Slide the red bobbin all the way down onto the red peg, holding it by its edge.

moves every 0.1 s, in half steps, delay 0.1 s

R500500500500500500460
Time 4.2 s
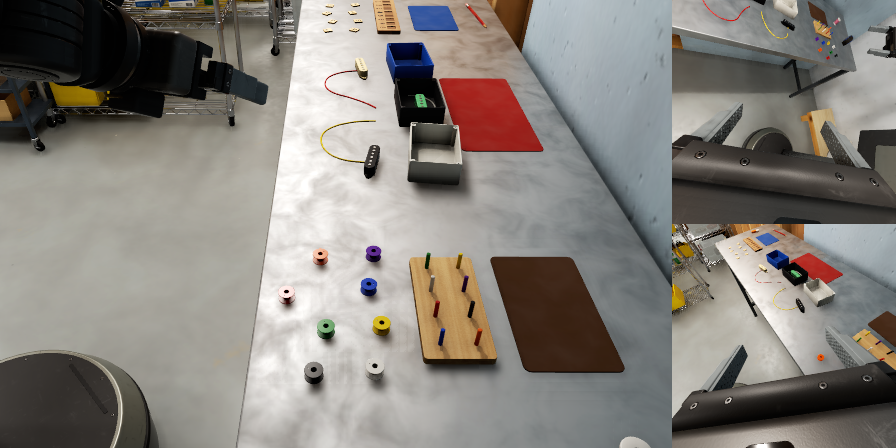C540 R468567382538558572591491459110e403524282 L400565511550565443462457418110e306537555

R503506497500504500460
R507516491501512502460
R513532484501522502460
R520550475503532501460
R526566468503536501463
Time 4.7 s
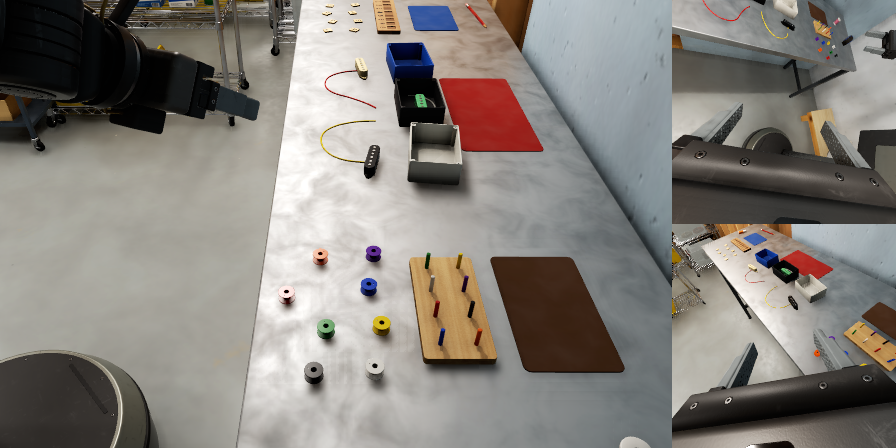C540 R470571380545558568586492450072e403525282 L400565511550565443462457418110e306537555

R530578462503538503500
R530582460501538504500
R530586460501538504500
R528586463501536504500
R527588466501536502500
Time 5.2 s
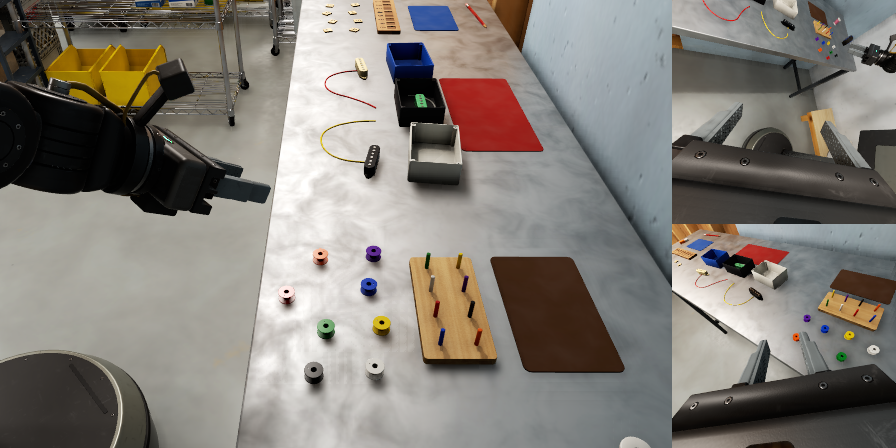C540 R477592370564558551565496424042e405533281 L400565511550565443462457418110e306537555

R524584469501538502500
R522578474501538504500e534554510
R518568480503538503500e537550513
R514556486503536501500e543540517
R507542491501532502500e543528517
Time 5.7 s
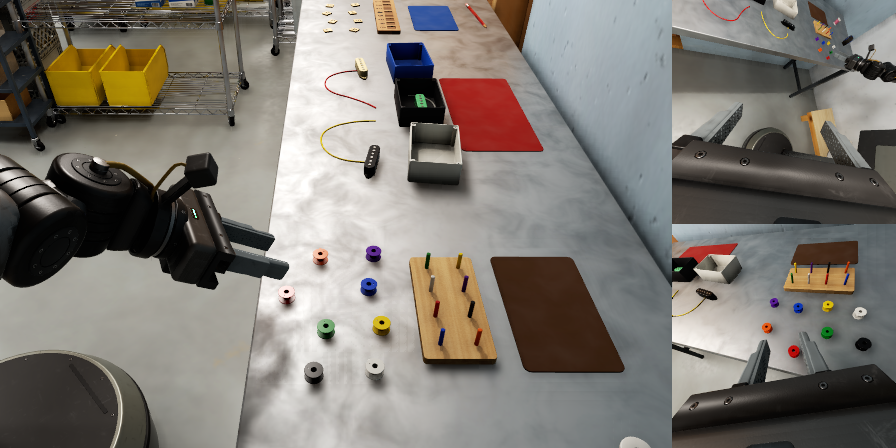C540 R483612363575559529536499407042e413545283 L400565511550565443462457418110e306537555

R505528496501524502500e538522519
R502514499501516502500e523512510
Re510504505
hold
hold
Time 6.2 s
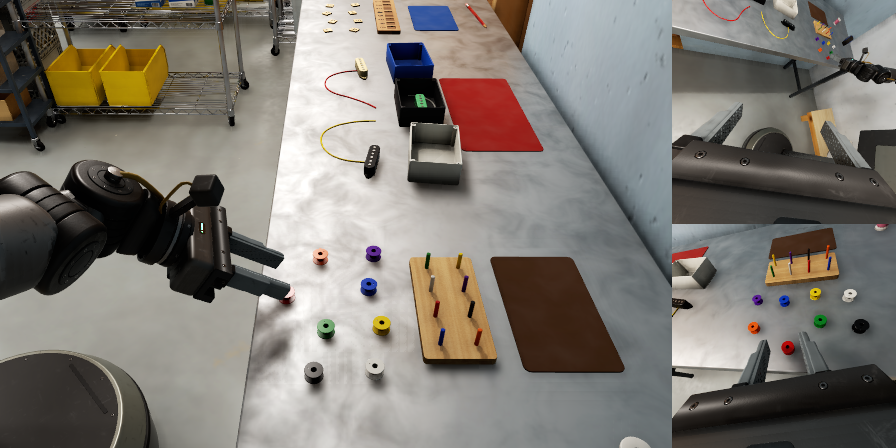C540 R484617363578560517521500402042e420550286 L400565511550565443462457418110e306537555

hold
R500500500
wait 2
R500500500
R506508500
R513518501
R514526503
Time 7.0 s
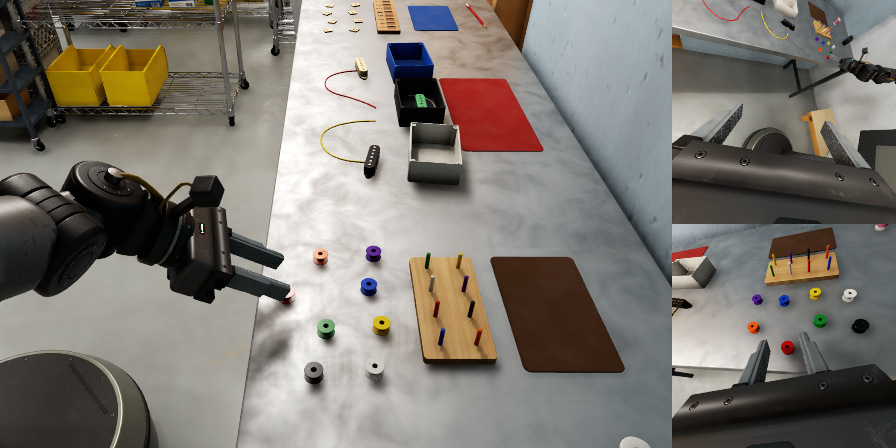C540 R485618363578560517522500402042e421551286 L400565511550565443462457418110e306537555

R512528502
R506524500
R502516499
hold
hold
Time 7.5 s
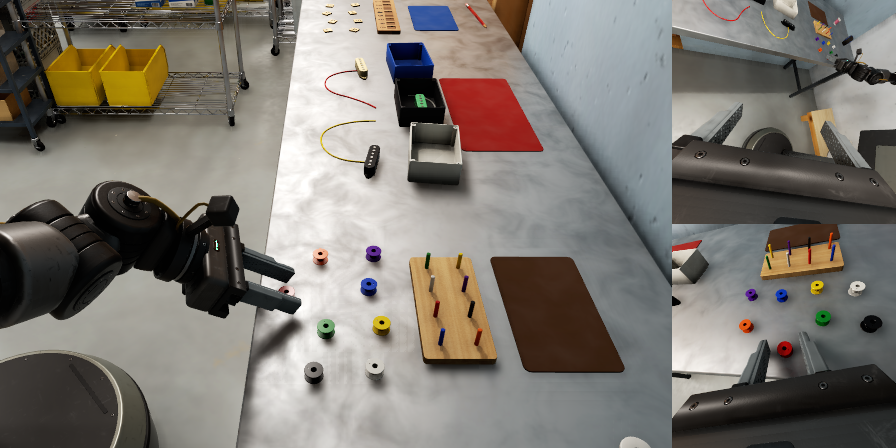C540 R487624363578560517522500402042e423554288 L400565511550565443462457418110e306537555

R500500500
hold
hold
R500500500500500500475
hold
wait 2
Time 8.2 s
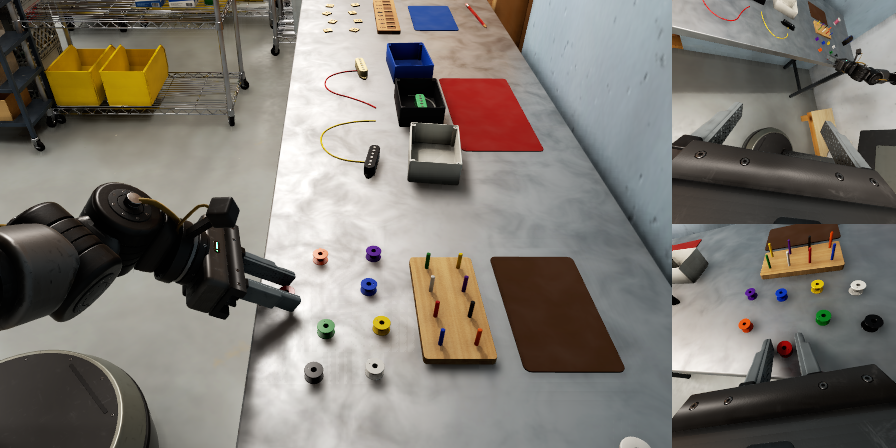C540 R487624363578560517522500402023e423554288 L400565511550565443462457418110e306537555

hold
hold
R502494499500500500495
R504480499500502500500
R514464497500504500500
R530450495500506500500
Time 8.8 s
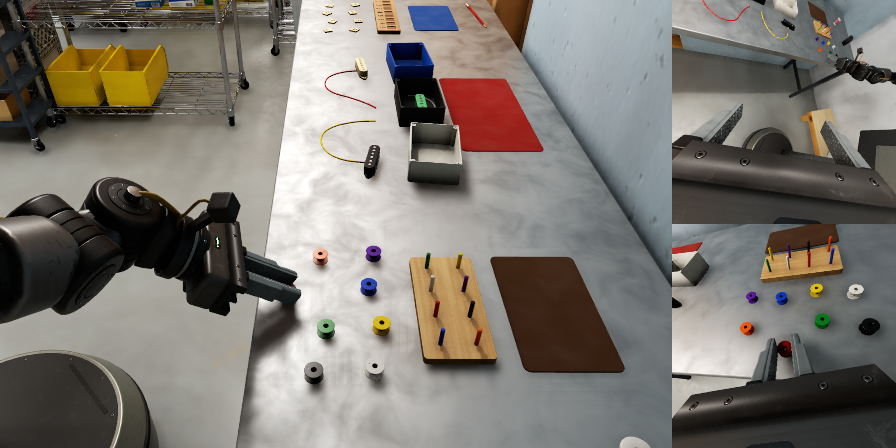C540 R488622363578560517521500402020e423553288 L400565511550565443462457418110e306537555

R554446489500508500500
R580450484498508501500
R599462478498510501500e534492521
R608476474500510500500
R604490476500508500500
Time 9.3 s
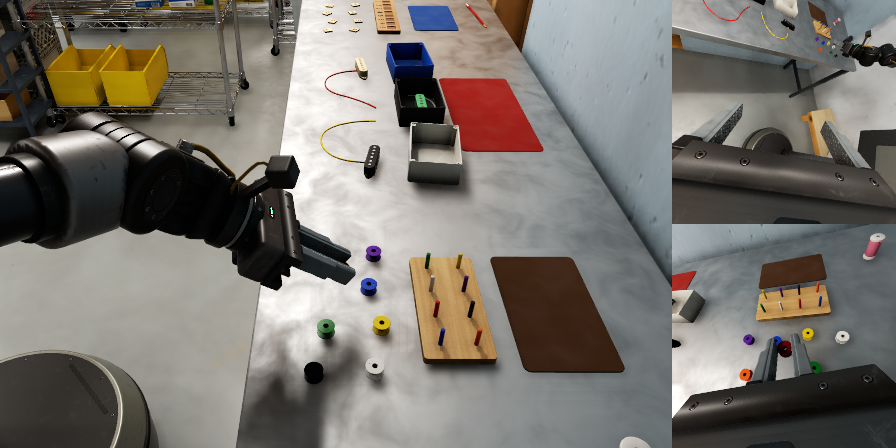C540 R506610359579560511514500401020e429545291 L400565511550565443462457418110e306537555

R597500479500508500500
R581508483499508498500
R565512485499508498500
R547514488
R529512493500504500500
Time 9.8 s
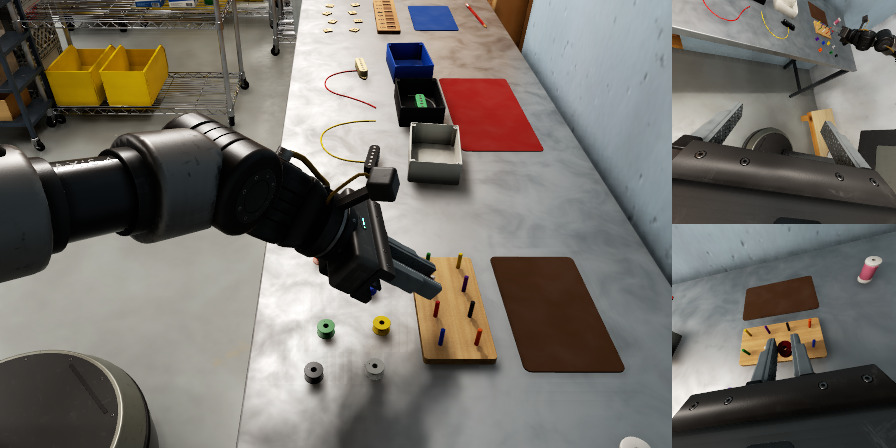C540 R528611354580560506507500400020e438546298 L400565511550565443463457418110e306537555

R516508496
hold
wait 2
R499500498
hold
hold
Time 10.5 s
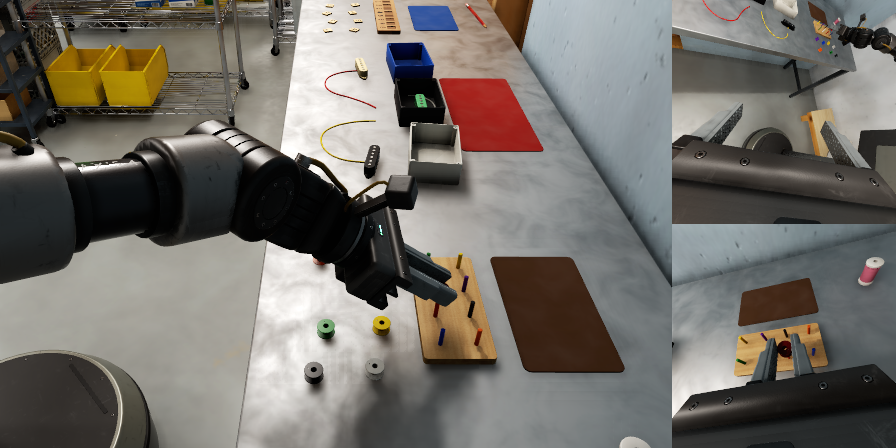C540 R531612353580560505506500400020e441546300 L400565511550565443462457418110e306537555

hold
R500502500
R501506502
R501508502
R500510500
R500510500
R500510500
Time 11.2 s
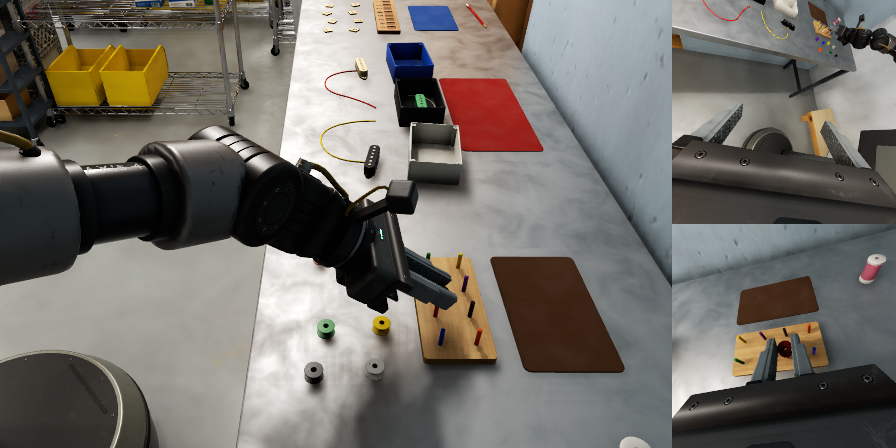C540 R531614353580560505506500400020e441546300 L400565511550565443462457418110e306537555

R498510501
R499512503
R498514501
R500500500500500500500
hold
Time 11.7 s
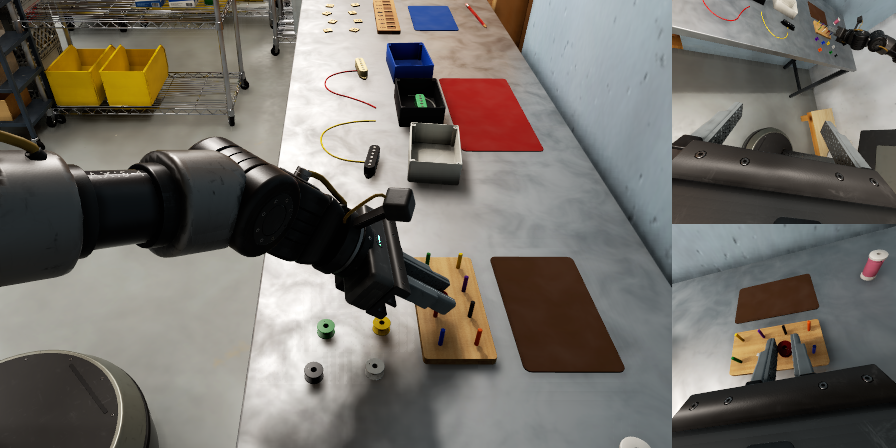C540 R531616353580559505506500400020e442546301 L400565511550565443462457418110e306537555

R500494500500500500500
R498500501
hold
hold
R500500500
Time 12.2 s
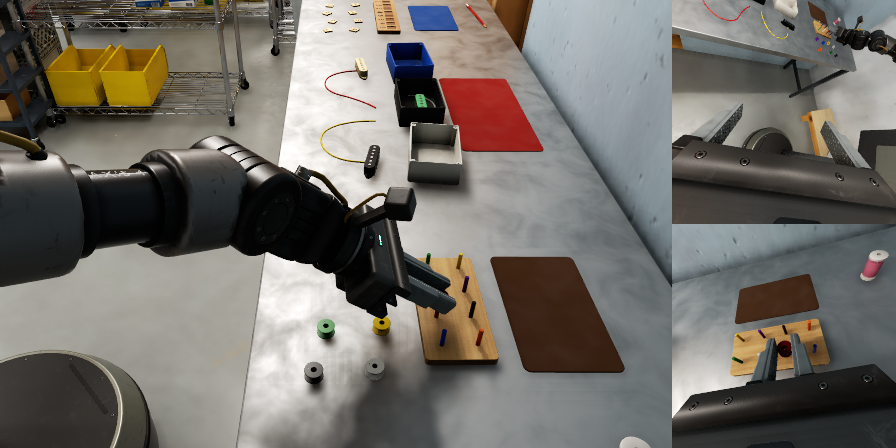C540 R531616353580559505506500400020e442546301 L400565511550565443462457418110e306537555

R498502501498500501500
R498506501
R500508500
R500510500
R500510500
